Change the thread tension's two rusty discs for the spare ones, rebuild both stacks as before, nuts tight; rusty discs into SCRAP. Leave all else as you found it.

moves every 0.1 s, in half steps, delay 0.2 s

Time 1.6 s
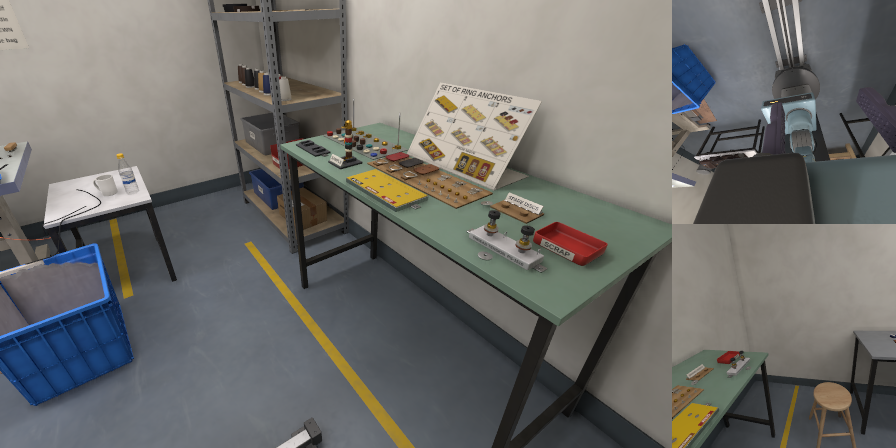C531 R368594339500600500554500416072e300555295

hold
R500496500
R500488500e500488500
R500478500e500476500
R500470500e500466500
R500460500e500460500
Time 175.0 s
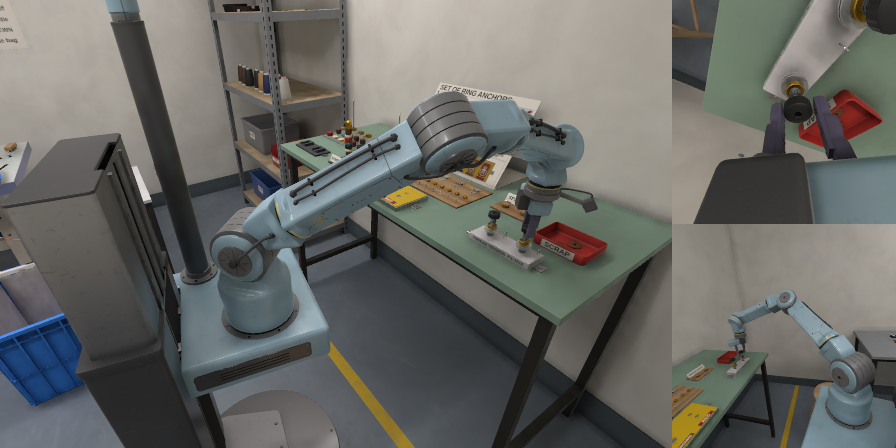C531 R608618421501600500522500598025e541546380

R492500507500600500500e486476532
R492500509500602500500
R493500511500600500504
R496500512499604498500
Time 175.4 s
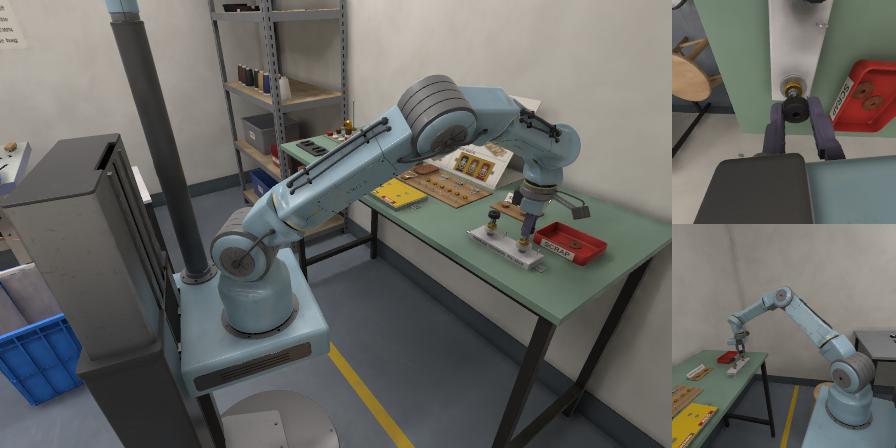C531 R606618422500600500573500568024e538541386

R498500513499606498500
R501500515499606498500
R503500514499610498500
R505500513499610498500
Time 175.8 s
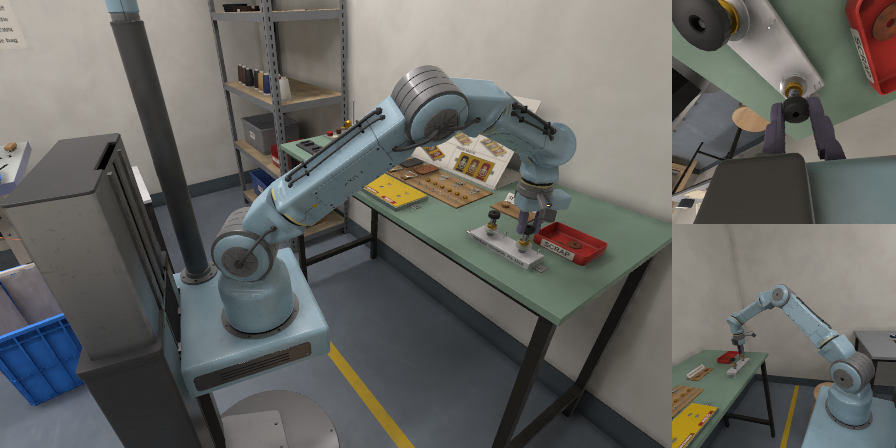C531 R605618424500600500600500497024e536539392

R508500512499610498500
R510500511499610498500
R511500509499610498500
R513500508499614498500
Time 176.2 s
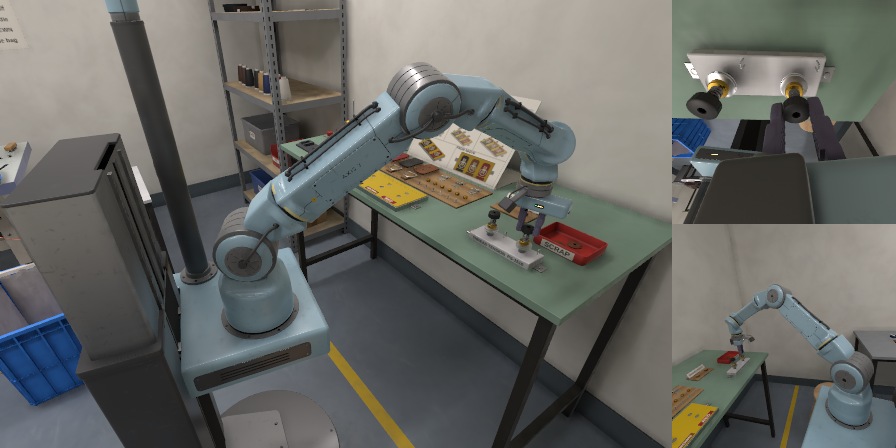C531 R606619427499600500566500425024e535538399

R514500504499612498500e501508527
R515500501499614498500e502508525
R515500499499616498500
R514498497499612498500
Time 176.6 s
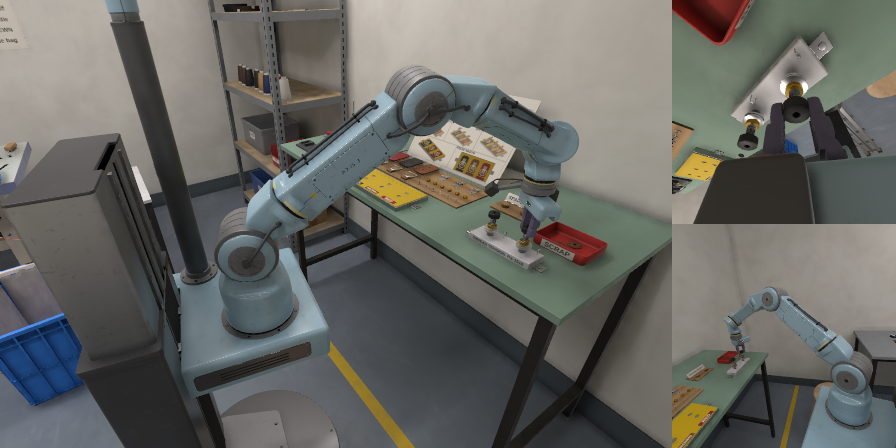C531 R609619428500600501487500401024e535539406

R513498494499614498500
R510498492497614499500
R508498491497614499500
R505498490499614498500
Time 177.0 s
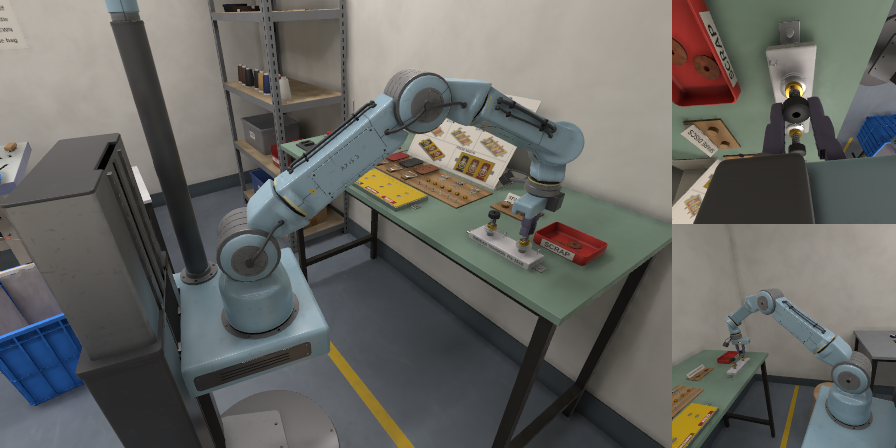C531 R611619426500600500417500445024e535540411

R502498489499618498500
R500498487499620498500
R496498489499620498500
R494498489499622498500
